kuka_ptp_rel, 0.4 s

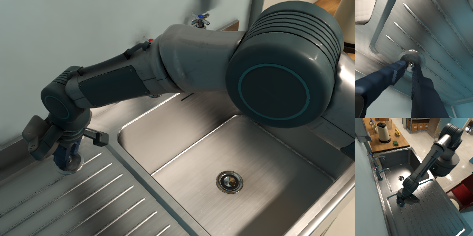R joints -23 56 67 2 36 -4, 752 308 357, 31 15 -94, -43 90 0, 19. Torso joints 267. Camera 218 427 1004, 51 -45 -73, -66 -75 -1

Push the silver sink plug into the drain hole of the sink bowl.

PTP_REL {A1 5.55, A2 -9.57, A3 17.04, A4 4.48, A5 -7.07, A6 -9.32}
GRIP(0.0)
